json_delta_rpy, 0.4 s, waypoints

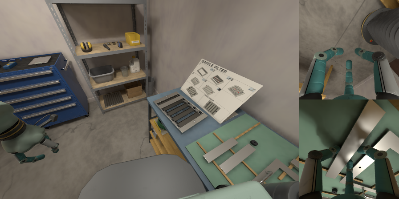R 12 -741 886, 3 2 -100, -25 97 1, 45, tips 0 -34 147, 27 16 146, -21 14 147. L 331 360 1005, 0 0 -100, -17 -99 0, 34, tips 0 25 147, 22 -12 146, -21 -13 147. Base. Camera 103 -16 1433, 72 -13 -68, -18 -98 0

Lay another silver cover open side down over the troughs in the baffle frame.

{"right": {"position": {"x": 0.1, "y": 0.3, "z": 8.8}, "grip": 0.17, "thumb": {"thumb_x": 0.0, "thumb_y": 11.5, "thumb_z": -3.0}, "index": {"index_x": -9.0, "index_y": -6.0, "index_z": -3.1}, "middle": {"middle_x": 10.2, "middle_y": -8.6, "middle_z": -5.0}}, "left": {"position": {"x": 0.3, "y": 0.8, "z": -0.4}, "rotation": {"roll": -0.2, "pitch": 0.1, "yaw": 0.3}, "thumb": {"thumb_x": 0.0, "thumb_y": 0.1, "thumb_z": 0.0}, "index": {"index_x": -0.3, "index_y": 0.1, "index_z": 0.5}, "middle": {"middle_x": -0.3, "middle_y": 0.0, "middle_z": 0.3}}, "base": {"forward": 0.3, "left": 0.1, "turn_left": 0.0}}
